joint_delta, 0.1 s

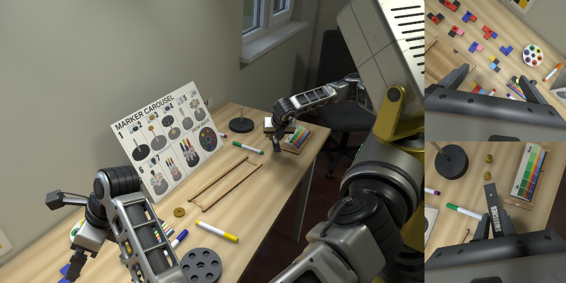R joints 76 55 -87 116 -129 100 117, 445 -299 90, 29 -43 -86, -83 -55 0, 25. L joints 52 70 -31 99 -122 94 45, 491 478 222, 43 25 -87, 50 -87 0, 110. Torso joints 364. Base. Camera 46 621 732, 51 -66 -56, -80 -60 -3

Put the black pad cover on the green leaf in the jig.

R495557509490517507534492 L499500500500500499501500
